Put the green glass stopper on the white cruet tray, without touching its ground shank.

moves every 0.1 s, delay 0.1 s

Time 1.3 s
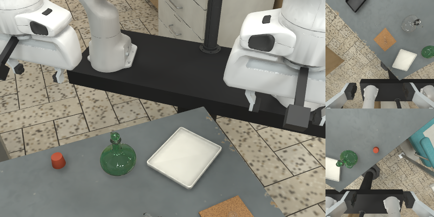C541 R436603392500600500405500531080e444528510 L546587347500600500405500531080e604529452

hold
L493504504498501501500
L482510510494503503500
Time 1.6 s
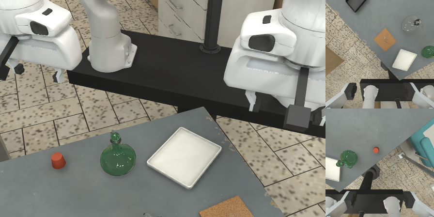C541 R436603392500600500405500531080e444528510 L546587347500600500405500531080e604529452

L470516518490505505500
L463521524488506507500
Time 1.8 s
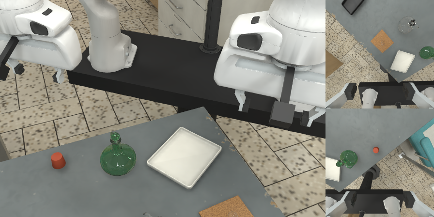C541 R436603392500600500405500531080e444528510 L541590350497600494406499534080e604529454

L459523528486506508500
L457523530485507508460
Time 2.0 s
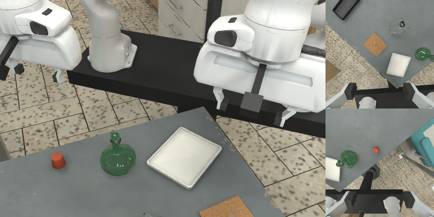C541 R436603392500600500405500531080e444528509 L533595355491599486407497538080e605527459

L458522530485507508500
L458523530486507508500
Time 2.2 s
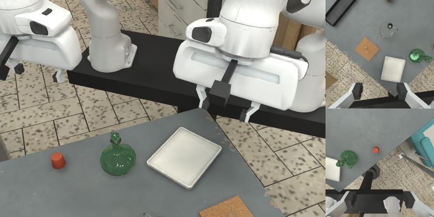C541 R436603392500600500405500531080e444528509 L523600362485596476410496543048e606526463

L457523529486507508500
L457524528486507508500
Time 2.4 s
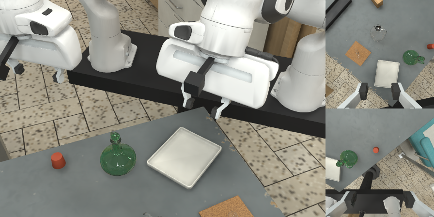C541 R436603392500600500405500531080e444528510 L517604366479593469412496546040e605526465

L460523525487507508500
L464520522488506507500
